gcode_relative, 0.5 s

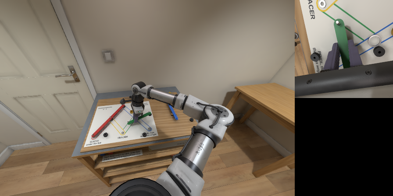R 680 -4 867, -11 17 -98, 98 19 -8, 19. Base. Camera 255 -14 1374, 77 -13 -62, -16 -99 0

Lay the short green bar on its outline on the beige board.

G91 G1 X-10.0 Y41.2 Z-1.6 A10.1 B0.6 C30.4 S11.1
